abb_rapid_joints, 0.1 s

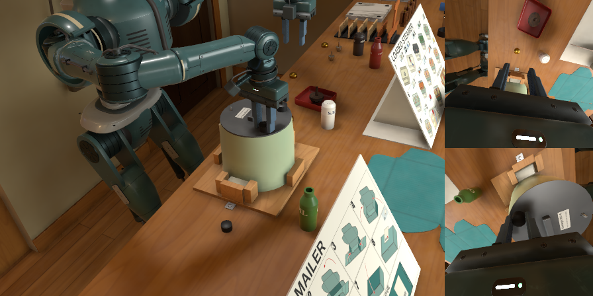R joints 99 24 -98 87 -82 86 163, 496 -84 191, 0 0 -100, -98 20 0, 27. L joints 113 58 -103 108 -76 93 -41, 426 267 255, 0 1 -100, 100 -1 0, 38. Torso joints 393. Base. Camera 883 -836 761, -45 66 -60, 86 50 -10
T_ROB_R: MoveAbsJ [98.9,24.3,-98.4,87.1,-81.6,85.8,163.4], vmax, fine, tool0;
T_ROB_R: g_MoveTo 26.8;
T_ROB_L: MoveAbsJ [113.4,57.8,-102.9,108.4,-76.2,93.3,-40.8], vmax, fine, tool0;
T_ROB_L: g_MoveTo 38.4;
Set_torso [392.7];
Set_base [0.0,0.0,0.0];

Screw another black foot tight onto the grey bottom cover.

T_ROB_R: MoveAbsJ [98.8,24.2,-98.5,87.2,-81.7,85.6,163.1], vmax, fine, tool0;
T_ROB_R: g_MoveTo 0.4;
